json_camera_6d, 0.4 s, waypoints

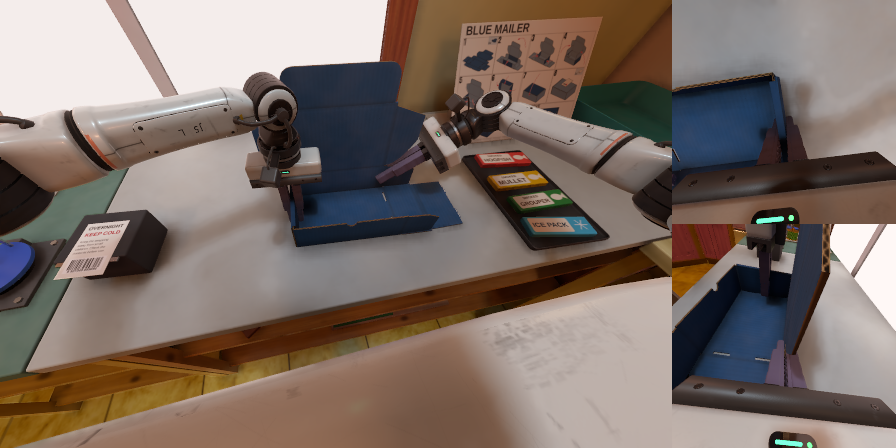R 114 -121 567, -81 43 40, -14 -81 57, 2. L -94 -21 527, 0 58 81, -99 11 -9, 9. Base. Head -14 54. Camera 428, 0 -59 -81
{"right": {"position": [0.114, -0.121, 0.567], "rotation": [-0.571, -0.404, -0.714, -0.142, -0.808, 0.571], "gripper": 0.002}, "left": {"position": [-0.094, -0.021, 0.527], "rotation": [0.141, 0.805, -0.576, -0.990, 0.112, -0.086], "gripper": 0.009}, "base": [0.000, 0.000, 0.000], "head": [-0.237, 0.941]}

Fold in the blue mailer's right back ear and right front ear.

{"right": {"position": [0.148, -0.119, 0.570], "rotation": [-0.646, -0.265, -0.716, -0.213, -0.838, 0.502], "gripper": 0.074}, "left": {"position": [-0.094, -0.019, 0.529], "rotation": [0.139, 0.796, -0.590, -0.990, 0.109, -0.087], "gripper": 0.000}, "base": [0.000, 0.000, 0.000], "head": [-0.239, 0.941]}
